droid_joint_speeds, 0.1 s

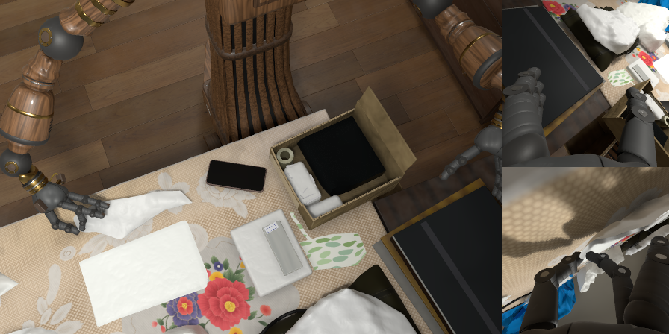R joints -16 54 41 143 -56 -168, 361 -681 786, 73 30 -61, 2 89 46, 2, tips 0 -12 145, 23 96 135, 0 8 146, -23 96 135. L joints 20 23 85 63 -69 56, 677 261 976, 55 -59 -59, -58 -78 24, 126, tips 0 76 145, 23 -74 147, 0 -74 147, -23 -74 147. Torso joints 840. Camera 887 -399 2257, -33 13 -94, 37 93 0

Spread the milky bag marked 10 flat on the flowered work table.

[0.26, -0.03, -0.37, -0.15, -0.23, -0.06, 0.85, 0.000, -0.085, 0.001, 0.000, 0.000, 0.000, 0.000, 0.078, 0.007, 0.000, 0.000, 0.000, 0.00, 0.00, 0.00, 0.00, 0.00, 0.00, 0.00, 0.000, 0.000, 0.000, 0.000, 0.000, 0.000, 0.000, 0.000, 0.000, 0.000, 0.000, 0.000, 0.000]
